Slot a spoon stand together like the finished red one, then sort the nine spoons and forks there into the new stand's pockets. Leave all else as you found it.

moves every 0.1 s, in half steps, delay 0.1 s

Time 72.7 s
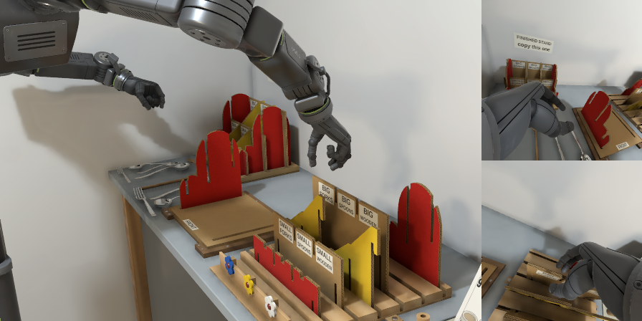C518 R536601557474595518595522523028t512519605i520560605m505559605r491534555l482533550e491518486 L436596687533559427411494456014t513479605i513443606m505463562r492466555l482467550e342552667

R612486431489494479500
R607482435488484470500
R600478439489476466500
R591478444490472463500
R582482449490470465500
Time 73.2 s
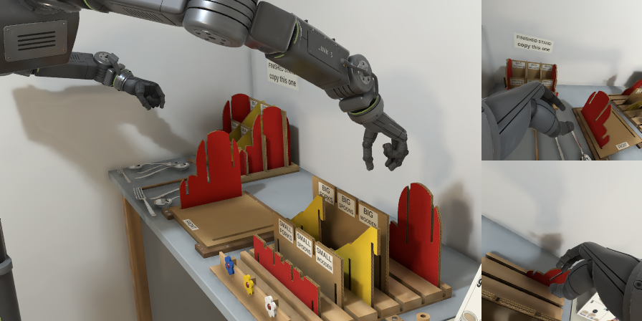C518 R564598541491599509596506529028t512519605i520560605m505559605r491534555l482533550e493518488 L436597687533559427411494456014t513479605i513443606m505463562r492466555l482467550e342552667

R566506459492474469500
R551528470494480477500
R530530483497490484500
R513518494
hold
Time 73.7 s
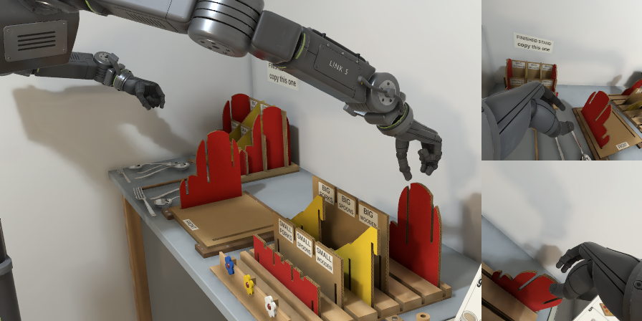C518 R577601533508600504590491543028t512519605i520560605m505559605r491534555l482533550e494522493 L436597687533559427411494456014t513479605i513443606m505463562r492466555l482467550e342552667

hold
hold
hold
hold
hold
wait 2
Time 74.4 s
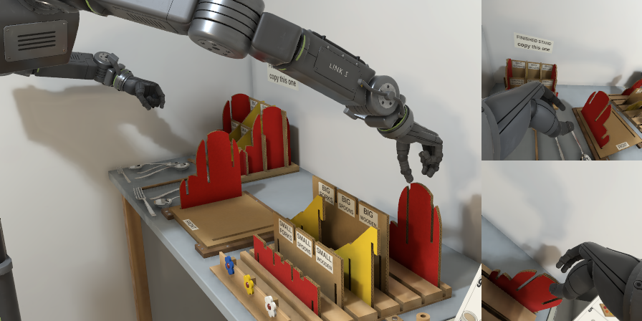C518 R577601533509599504590490543028t512519605i520560605m505559605r491534555l482533550e494523493 L436597687533559427411494456014t513479605i513443606m505463562r492466555l482467550e342552667

R496498501
hold
R496498501
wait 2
R498510501
R498524501
R498536501
